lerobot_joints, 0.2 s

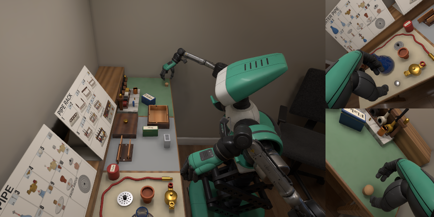R joints 116 104 -91 68 -64 75 123, 395 -678 72, 2 0 -100, 94 33 2, 43, tips 15 18 124, 23 76 125, 7 76 125, -10 41 66, -21 39 60. L joints 110 101 -45 128 102 -96 30, 373 360 262, 0 0 -100, -100 -1 0, 31, tips 15 -24 124, 23 -70 125, 6 -70 125, -10 -41 66, -21 -39 59. Torso joints 129. Base. Camera 533 805 867, -6 -80 -59, -100 4 5
{"right_j1.pos": 116.3, "right_j2.pos": 103.7, "right_j3.pos": -90.5, "right_j4.pos": 68.2, "right_j5.pos": -64.3, "right_j6.pos": 75.5, "right_j7.pos": 122.7, "right_grip.pos": 45, "right_thumb_x.pos": 14.9, "right_thumb_y.pos": 17.6, "right_thumb_z.pos": 124.2, "right_index_x.pos": 23.4, "right_index_y.pos": 76.1, "right_index_z.pos": 125.5, "right_middle_x.pos": 6.6, "right_middle_y.pos": 75.8, "right_middle_z.pos": 125.3, "right_ring_x.pos": -9.8, "right_ring_y.pos": 40.6, "right_ring_z.pos": 66.3, "right_little_x.pos": -21.0, "right_little_y.pos": 39.2, "right_little_z.pos": 59.9, "left_j1.pos": 109.9, "left_j2.pos": 101.1, "left_j3.pos": -45.4, "left_j4.pos": 128.0, "left_j5.pos": 101.8, "left_j6.pos": -95.6, "left_j7.pos": 30.2, "left_grip.pos": 32, "left_thumb_x.pos": 14.8, "left_thumb_y.pos": -24.0, "left_thumb_z.pos": 124.2, "left_index_x.pos": 23.5, "left_index_y.pos": -69.6, "left_index_z.pos": 125.4, "left_middle_x.pos": 6.2, "left_middle_y.pos": -69.8, "left_middle_z.pos": 125.4, "left_ring_x.pos": -9.8, "left_ring_y.pos": -40.5, "left_ring_z.pos": 66.1, "left_little_x.pos": -21.4, "left_little_y.pos": -39.2, "left_little_z.pos": 59.4, "t1.pos": 129.5, "forward.pos": 0.0, "left.pos": 0.0, "turn_left.pos": 0.0}

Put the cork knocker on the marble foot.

{"right_j1.pos": 116.0, "right_j2.pos": 103.6, "right_j3.pos": -91.5, "right_j4.pos": 68.0, "right_j5.pos": -63.6, "right_j6.pos": 74.4, "right_j7.pos": 122.1, "right_grip.pos": 45, "right_thumb_x.pos": 14.9, "right_thumb_y.pos": 17.9, "right_thumb_z.pos": 124.2, "right_index_x.pos": 23.3, "right_index_y.pos": 76.1, "right_index_z.pos": 125.5, "right_middle_x.pos": 6.5, "right_middle_y.pos": 76.5, "right_middle_z.pos": 125.3, "right_ring_x.pos": -9.9, "right_ring_y.pos": 40.7, "right_ring_z.pos": 65.4, "right_little_x.pos": -20.7, "right_little_y.pos": 39.2, "right_little_z.pos": 60.0, "left_j1.pos": 109.9, "left_j2.pos": 101.0, "left_j3.pos": -45.4, "left_j4.pos": 128.0, "left_j5.pos": 101.8, "left_j6.pos": -95.6, "left_j7.pos": 30.2, "left_grip.pos": 32, "left_thumb_x.pos": 14.7, "left_thumb_y.pos": -24.0, "left_thumb_z.pos": 124.2, "left_index_x.pos": 23.5, "left_index_y.pos": -69.3, "left_index_z.pos": 125.3, "left_middle_x.pos": 6.2, "left_middle_y.pos": -69.8, "left_middle_z.pos": 125.3, "left_ring_x.pos": -9.8, "left_ring_y.pos": -40.5, "left_ring_z.pos": 66.2, "left_little_x.pos": -21.4, "left_little_y.pos": -39.5, "left_little_z.pos": 59.6, "t1.pos": 129.4, "forward.pos": 0.0, "left.pos": 0.0, "turn_left.pos": 0.0}
